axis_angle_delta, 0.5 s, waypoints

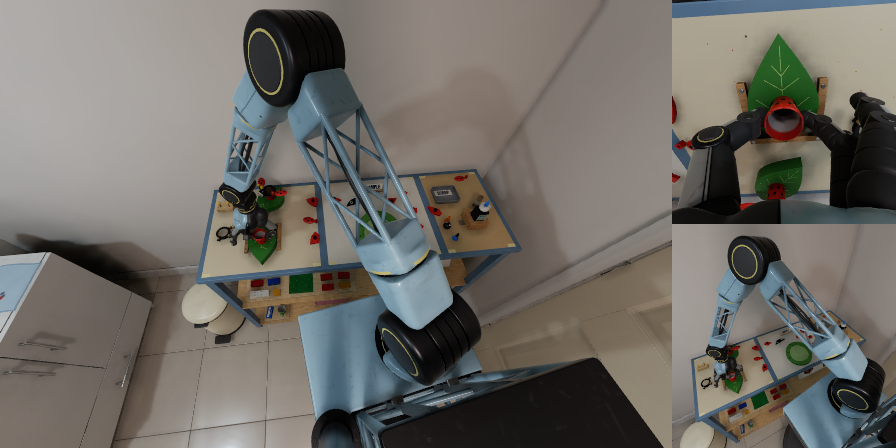R 575 342 922, 0 2 -100, 26 97 2, 38, tips 0 -32 176, 30 94 176, 0 29 178, -30 94 176. Camera 8 186 1772, 53 -14 -83, -25 -97 0

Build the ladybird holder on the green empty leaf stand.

position: 0.0 0.0 -0.1; rotation: -0.61 0.72 -0.33 0.9; gripper: 5.7; thumb: 0.0 -1.0 0.0; index: 0.0 1.9 -1.0; middle: 0.0 1.0 0.0; ring: 0.0 1.9 -1.0
